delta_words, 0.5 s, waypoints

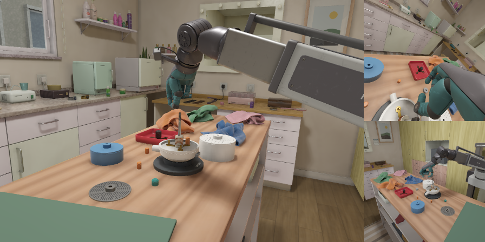R -25 123 729, -7 100 1, -24 -2 97, 11, tips 18 26 104, 18 69 106, 6 36 87, -9 32 78, -19 32 70. Base. Camera 284, 1 22 98, 100 -3 0

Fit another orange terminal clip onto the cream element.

R left 59 down 61 away 34 cw 34 tipleft 5 close 1t500500500i500500500m500500500r500500499l500500500 B500500500
